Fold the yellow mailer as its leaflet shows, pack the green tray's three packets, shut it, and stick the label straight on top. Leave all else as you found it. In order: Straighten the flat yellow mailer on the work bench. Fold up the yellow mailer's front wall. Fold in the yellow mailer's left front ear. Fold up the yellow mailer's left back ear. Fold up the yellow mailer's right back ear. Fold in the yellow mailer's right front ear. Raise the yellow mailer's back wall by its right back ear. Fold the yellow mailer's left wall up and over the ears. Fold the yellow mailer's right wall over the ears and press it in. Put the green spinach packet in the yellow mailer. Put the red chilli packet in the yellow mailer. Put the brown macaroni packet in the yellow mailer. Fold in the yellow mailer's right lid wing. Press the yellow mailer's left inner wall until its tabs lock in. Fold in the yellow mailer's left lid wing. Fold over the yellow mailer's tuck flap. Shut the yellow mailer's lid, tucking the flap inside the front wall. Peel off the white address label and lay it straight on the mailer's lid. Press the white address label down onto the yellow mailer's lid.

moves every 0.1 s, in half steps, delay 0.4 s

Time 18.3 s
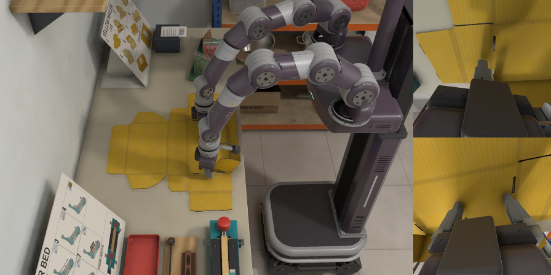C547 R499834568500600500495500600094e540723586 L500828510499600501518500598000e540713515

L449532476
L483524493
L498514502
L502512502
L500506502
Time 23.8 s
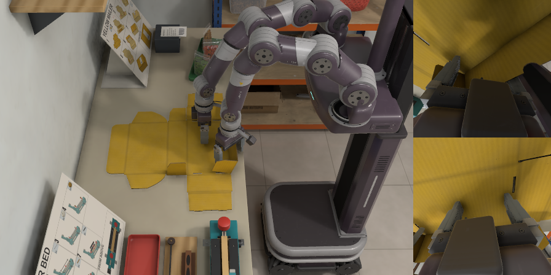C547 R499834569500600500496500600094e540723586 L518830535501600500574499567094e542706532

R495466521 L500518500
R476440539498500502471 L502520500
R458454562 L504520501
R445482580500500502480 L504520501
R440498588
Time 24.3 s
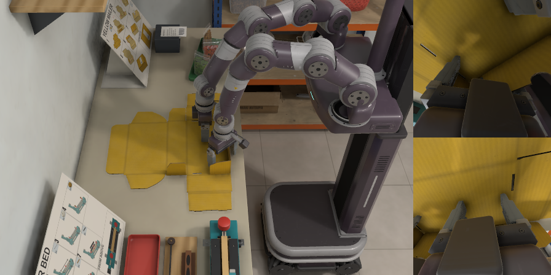C547 R499833569500600501495499600070e540722586 L514833534499600500574501567093e540711532

R442500588502500502480
R440500588
R442504586502502502490
R446528575502502502500
R453548557
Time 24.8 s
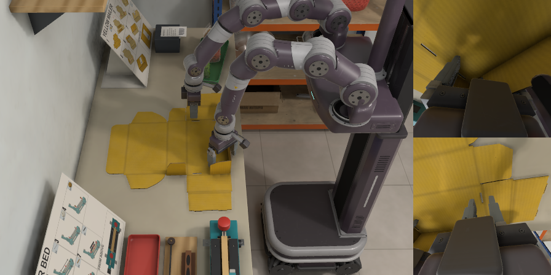C547 R487825588499600499495501600015e537718598 L514834534498600498574503567094e540712532

R473546532502500502500
R488530510
R496518497
R499512496
R500508498
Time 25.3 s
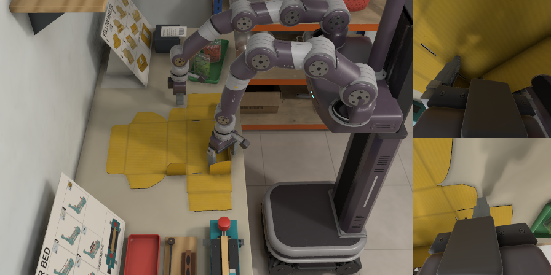C547 R474832607498600499496501600000e532732610 L514834534498600498574503567094e540712532

hold
hold
R499504492499500504500
R498502486499500508500
R499498484
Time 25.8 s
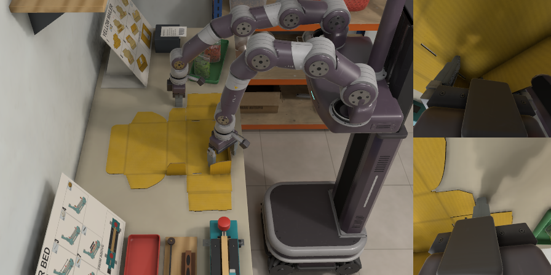C547 R474835607497600500496500600000e532738611 L514834534498600498574503567094e540712532

R498494486
R499484492
R499472492
R500464486
R501458480
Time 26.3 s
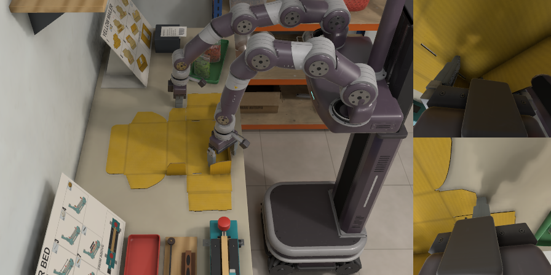C547 R474834605493600500496500600000e532735610 L514834534498600498574503567094e540712532

R502456474
R501460468
R502466460
R503474454
R503494444
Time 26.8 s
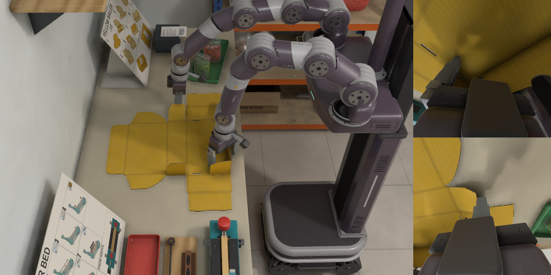C547 R473826603493600500496500600000e532728609 L514834534498600498574503567094e540712532

R502514434
R503520430
R501520431
R501530441
R501542452
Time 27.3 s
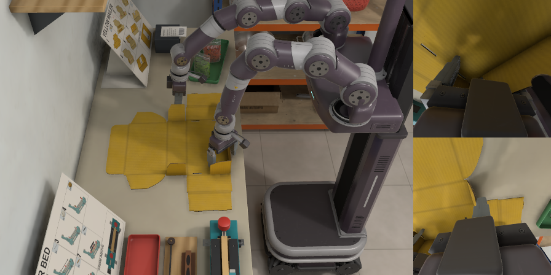C547 R474820591493600500496500600000e534723603 L514834534498600498574503567094e540712532

R501546468
R501542482
R499532492
hold
R500474512
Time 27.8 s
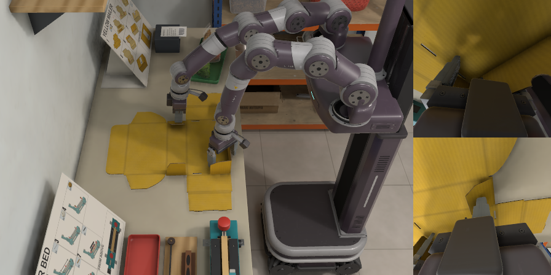C547 R475828576493600500496500600000e535733594 L514834534498600498574503567094e540712532

R502434527
R517410535501492506500
R541414535502486510500
R570438533501482506500
R588464532502478500500
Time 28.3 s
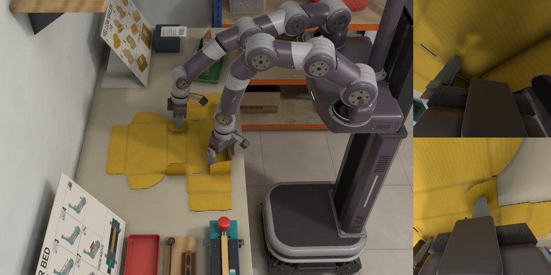C547 R475829577493600499496500600000e535738594 L514834534498600498574503567094e540712532

R598484532503478494500
R601494530504478490500
R603498528504478490500
R605498529504478490500
R605498529504478490500
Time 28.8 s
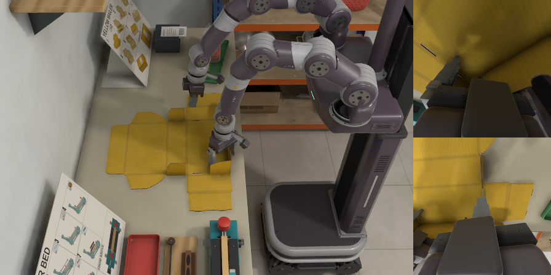C547 R490813585487599499482499598000e541707598 L514834534498600498574503567094e540712532

R603500530502478490500
R603504530502478490500e519470509 Le497518495
R597514529504476490500
R577542524503474492500
R550572520503474494500
